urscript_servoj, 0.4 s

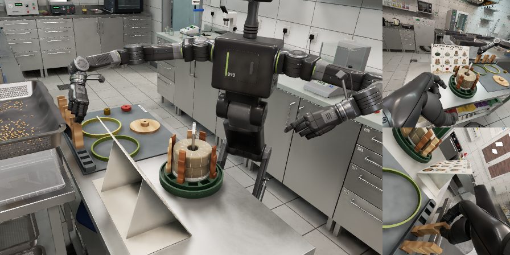R joints 74 64 -71 55 117 -60 -84, 566 -515 167, 31 -14 -94, 53 85 5, 5, tips 15 35 124, 24 54 126, 6 56 125, -10 40 65, -22 39 59. L joints 82 75 -75 86 138 -71 -8, 432 316 293, -35 -62 -70, -87 49 0, 43, tips 15 -7 124, 15 -86 125, 6 -44 74, -10 -40 66, -22 -39 59. Torso joints 373. Base. Camera 1427 405 741, -81 -38 -45, -45 89 5
servoj([1.2922, 1.1188, -1.2414, 0.9560, 2.0370, -1.0546, -1.4734]) # right
rq_move(243) # right
set_thumb([0.015, 0.035, 0.124]) # right
set_index([0.024, 0.054, 0.126]) # right
set_middle([0.006, 0.056, 0.125]) # right
set_ring([-0.010, 0.040, 0.065]) # right
set_little([-0.022, 0.039, 0.059]) # right
servoj([1.4238, 1.3097, -1.3011, 1.5094, 2.4009, -1.2454, -0.1443]) # left
rq_move(141) # left
set_thumb([0.015, -0.007, 0.124]) # left
set_index([0.015, -0.086, 0.125]) # left
set_middle([0.006, -0.044, 0.074]) # left
set_ring([-0.010, -0.040, 0.066]) # left
set_little([-0.022, -0.039, 0.059]) # left
set_torso([0.373])
set_base([0.000, 0.000, 0.0000])

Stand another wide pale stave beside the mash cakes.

servoj([1.3211, 1.2604, -1.2895, 1.3860, 2.0085, -0.9369, -1.1663]) # right
rq_move(255) # right
set_thumb([0.018, 0.058, 0.116]) # right
set_index([0.022, 0.043, 0.121]) # right
set_middle([0.006, 0.046, 0.120]) # right
set_ring([-0.010, 0.040, 0.060]) # right
set_little([-0.021, 0.039, 0.055]) # right
servoj([1.4229, 1.3093, -1.3018, 1.5089, 2.4006, -1.2449, -0.1452]) # left
rq_move(142) # left
set_little([-0.021, -0.039, 0.059]) # left
set_base([0.000, 0.000, 0.0002])
